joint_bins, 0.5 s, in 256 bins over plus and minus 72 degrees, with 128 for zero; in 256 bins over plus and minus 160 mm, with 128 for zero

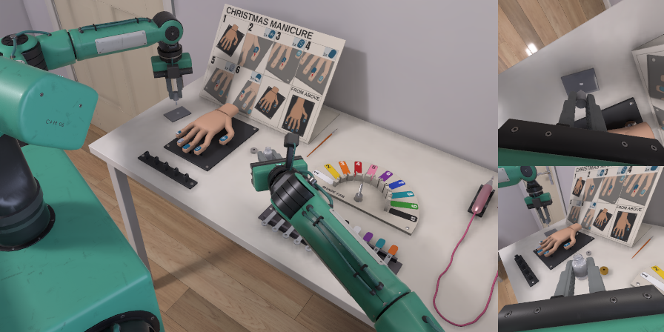R joints 74 28 -83 115 37 -30 42, 556 126 148, 40 87 -30, 91 -41 0, 19. L joints 96 73 -97 83 92 -89 77, 574 585 76, -1 0 -100, 92 -39 -1, 16. Torso joints 472. Base. Camera 63 -448 793, 45 59 -67, 79 -61 0

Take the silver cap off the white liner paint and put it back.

128 128 128 128 128 128 128 32 128 128 128 128 128 128 128 24 128 128 128 128
